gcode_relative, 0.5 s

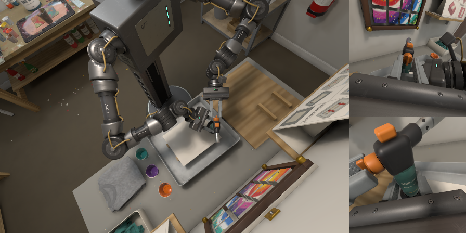R 574 -163 173, 80 29 -52, 20 -95 -24, 38. L 553 -141 253, 57 -78 -25, -81 -59 0, 23. Base. Camera 645 -405 915, -33 21 -92, 78 62 -14

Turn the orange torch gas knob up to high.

T1 G91 G1 X0.0 Y0.0 Z0.0 A0.0 B0.0 C0.0 S0.5
T2 G91 G1 X-0.1 Y-0.2 Z-0.3 A-0.2 B0.2 C0.2 S0.0
